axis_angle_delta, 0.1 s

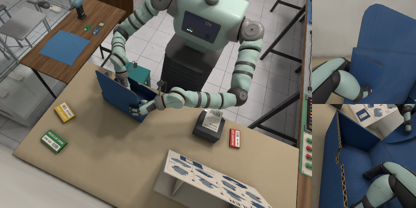R 512 -178 14, -1 5 -100, 76 65 3, 78, tips 13 -7 104, 18 83 106, 3 85 105. L 604 -92 148, -5 -86 -51, -100 7 -1, 4, tips 11 -32 103, 17 -49 104, 3 -49 104. Base. Camera 929 127 905, -45 -15 -88, -47 88 9

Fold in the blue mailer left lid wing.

right position: 0.0 0.0 -1.0; rotation: -0.35 0.93 0.05 1.8; gripper: 6.3; thumb: 0.0 0.4 0.1; index: 0.0 0.3 -0.1; middle: 0.1 -0.1 0.2
left position: 0.0 -0.1 -0.1; rotation: 0.05 0.99 -0.14 0.1; gripper: 0.2; thumb: 0.0 0.0 0.0; index: 0.0 0.0 -0.1; middle: 0.0 -0.1 -0.1
